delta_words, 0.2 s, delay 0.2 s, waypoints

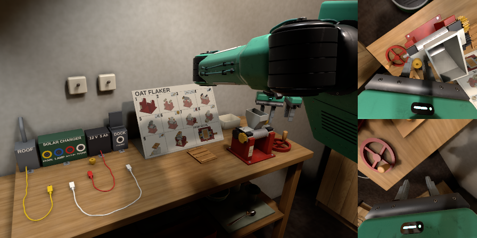R 583 491 1200, 0 100 1, 2 -1 100, 46. L 403 438 1031, 0 100 0, -98 0 19, 29. Base. Camera 1447, 1 40 92, 100 -3 0

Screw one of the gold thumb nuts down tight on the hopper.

R right 0 ccw 1 L away 1 ccw 55 B500500500
